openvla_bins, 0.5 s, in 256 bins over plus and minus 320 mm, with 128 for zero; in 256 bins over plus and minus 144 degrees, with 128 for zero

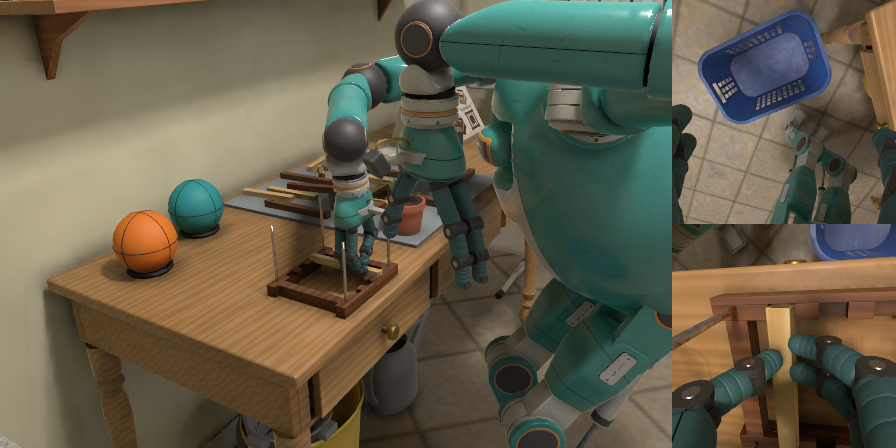R 44 68 1060, 13 86 50, -54 48 -69, 4, tips 0 -10 144, 12 11 146, -12 11 145. L 106 27 685, 5 92 39, -50 -32 81, 126, tips 0 75 145, 12 -74 147, -12 -74 147. Base. Camera 514, -5 -92 -39

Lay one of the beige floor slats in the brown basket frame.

128 128 128 128 128 128 25 128 121 130 128 133 129 128 133 129 128 128 128 128 128 128 255 128 128 128 128 128 128 128 128 128 128 128 128
